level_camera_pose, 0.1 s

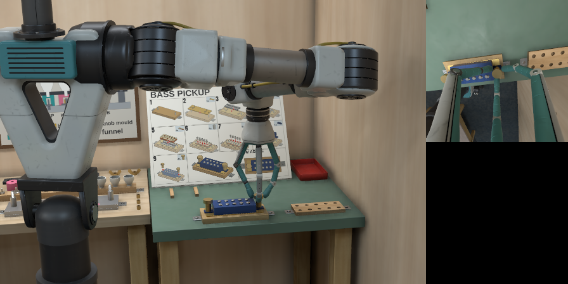R 102 599 1606, 0 100 1, 86 0 -51, 25, tips 0 -18 199, 16 10 198, -17 9 199. Base. Camera 653, -1 27 96, 100 3 0
R525650652500600501586500449025t500500500i500500500m500500500 B500500500

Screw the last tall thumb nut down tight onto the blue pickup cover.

R525650651500600501586500449029t500498500i502500500m498501500
